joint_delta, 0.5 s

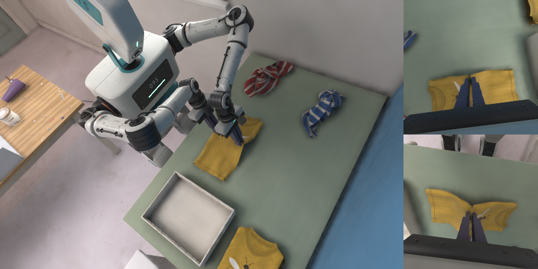R joints 111 -3 -107 113 -96 74 -63, 356 59 90, 34 0 -94, 1 100 0, 7. L joints 110 20 -114 105 90 -67 -97, 473 57 89, 24 -1 -97, -1 -100 1, 8. Torso joints 300. Base. Camera 770 -321 1004, -43 30 -85, 80 57 -20

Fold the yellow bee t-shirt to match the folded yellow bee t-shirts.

R549530569492575544443501 L553512543487571448460501 T501 B500500500
